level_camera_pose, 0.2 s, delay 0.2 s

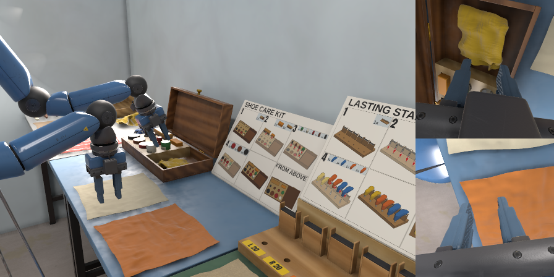R -268 448 878, 0 100 -1, 85 0 52, 37. L -172 417 1256, 31 93 20, -80 37 -47, 39. Base. Camera 548, 0 31 95, 100 0 0
R433612469500600499585500552037 L457604564531593520420537453039 B500500500

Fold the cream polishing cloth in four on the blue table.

R434613475500600499586500552040 L447606559523596515417528452039
